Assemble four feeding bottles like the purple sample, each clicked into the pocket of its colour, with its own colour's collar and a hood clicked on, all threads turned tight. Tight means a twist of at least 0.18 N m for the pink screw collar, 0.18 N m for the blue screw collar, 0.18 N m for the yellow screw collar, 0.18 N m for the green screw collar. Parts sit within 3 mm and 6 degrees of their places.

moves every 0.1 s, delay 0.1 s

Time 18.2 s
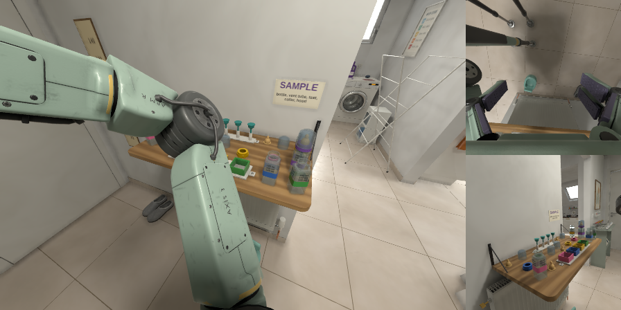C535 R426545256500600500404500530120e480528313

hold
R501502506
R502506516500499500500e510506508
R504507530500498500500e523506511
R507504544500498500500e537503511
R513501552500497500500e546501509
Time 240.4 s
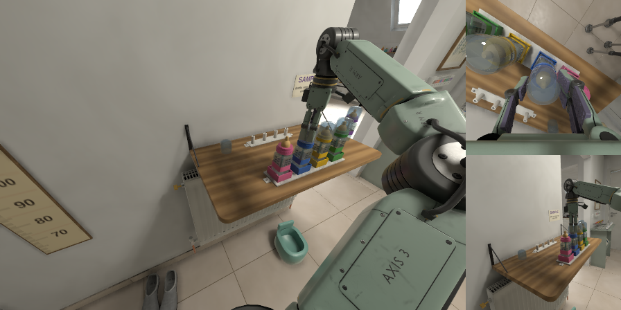C535 R564558369500600500444500417053e568534287

hold
hold
hold
R500500500500500500490
hold
hold
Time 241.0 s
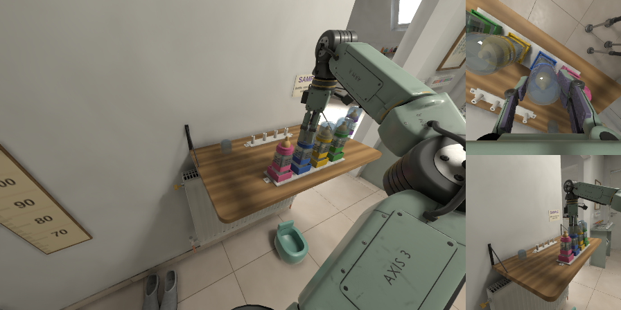C535 R564559369500600500444500417053e569535287

hold
hold
hold
R501501501
R501504501
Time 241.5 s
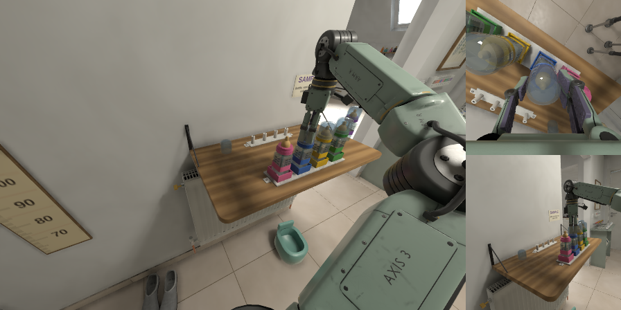C535 R564559369500600500444500417053e569535287

R500506501
R501509501
R501511502
R501513502
R501514503
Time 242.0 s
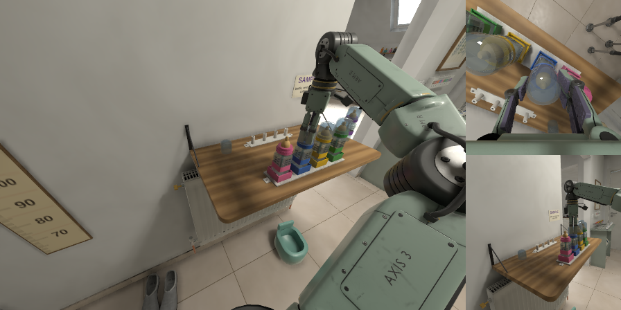C535 R565560370499600501444500417053e569536287

R501514503
hold
hold
R501511502
R501509502
R500507501
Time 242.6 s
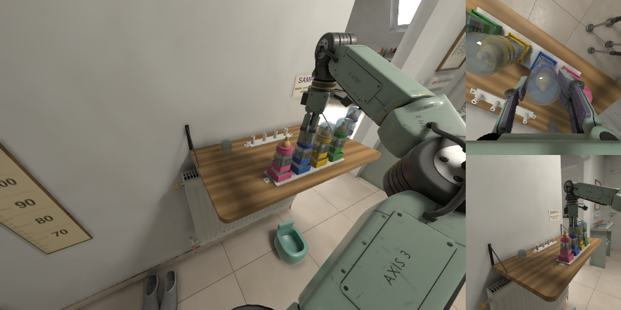C535 R565560370500600501444500417053e569535287

R500505501500500500519
hold
R500503500
R500499499
hold
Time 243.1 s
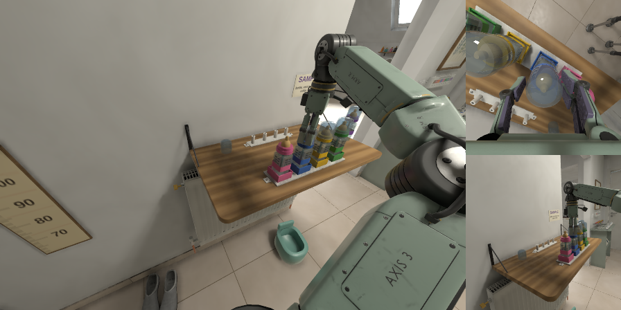C535 R564561369500600500444500417072e570535286

hold
R500499500
R500490500
R499480500
R498474501
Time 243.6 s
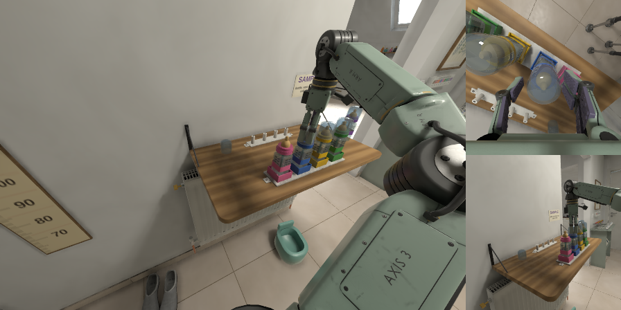C535 R564557369500600500444500417072e568534287

R495475503501500500500
R485483507
R474493513501500500500
R463505518500501500500
R454513521498501499503
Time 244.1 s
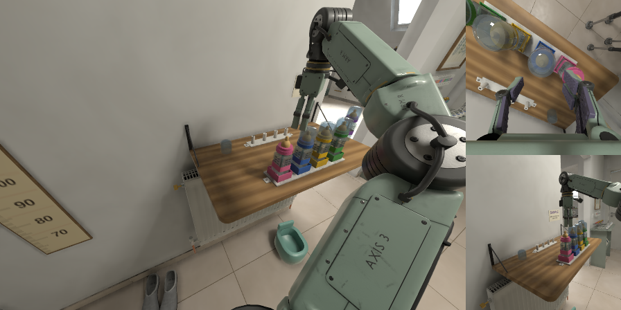C535 R553550375499600502443501418072e560530294

R451519522
R450523523
R452523523
R452520523
R450520524
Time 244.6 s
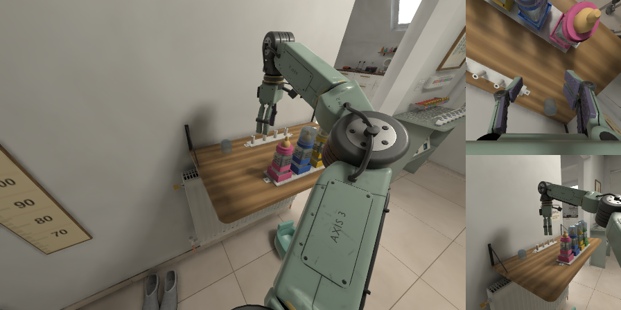C535 R526561387501600499443500418075e548534307

R450521524501499501503
R451522523
R452522523
R456519522
R460516519
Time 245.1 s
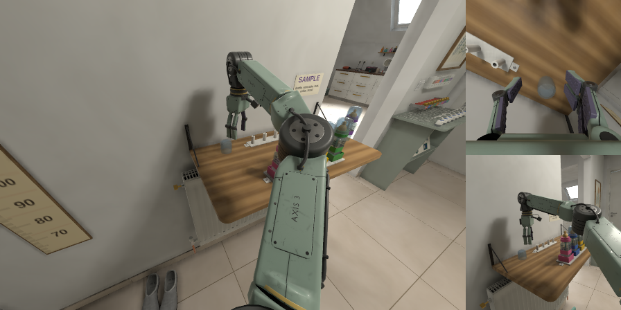C535 R500573400500600500444500417078e531541320

R471514514
R484513508
R494508503
R499502501500500500500
hold
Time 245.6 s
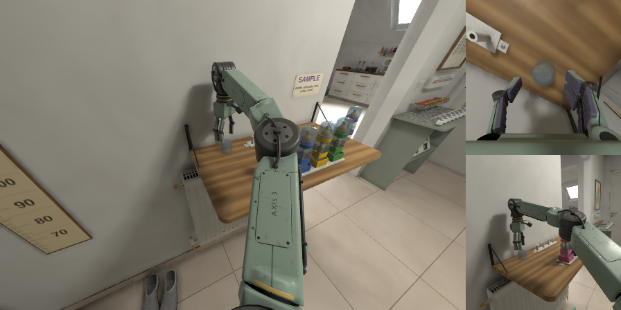C535 R491578404500600500444500417078e523544324

hold
R501509500500500500497
R501518499500500500494
R501524500
R501526500
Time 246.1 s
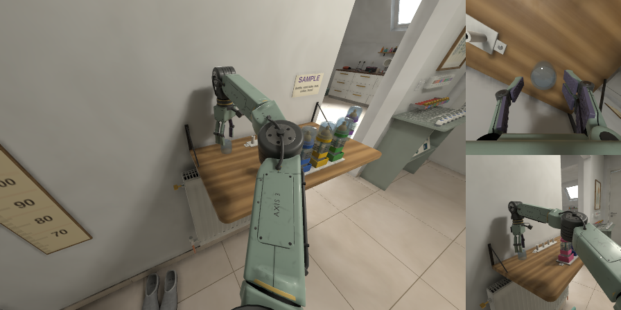C535 R492584404500600500444500417072e527546324

R500523500
R500516499
R500509499
R501504500500500500497
hold
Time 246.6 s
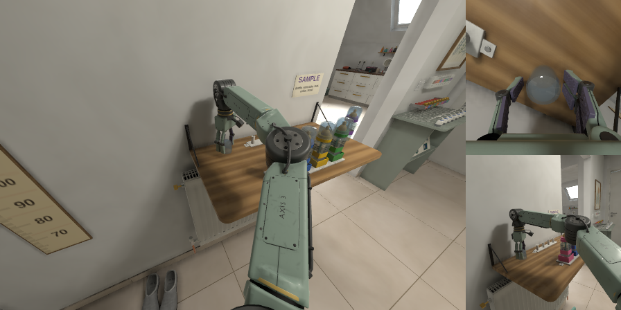C535 R492592404500600500444500417071e530549324

hold
R499500500500500500483
hold
hold
hold
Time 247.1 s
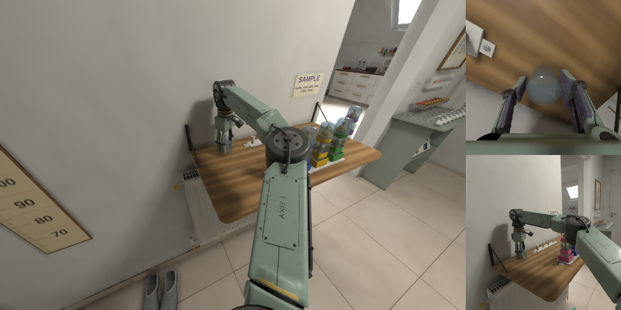C535 R492592404500600500444500417053e530549324

hold
hold
R501490499
R504481497
R513475489500499500500
R523475481500498500500
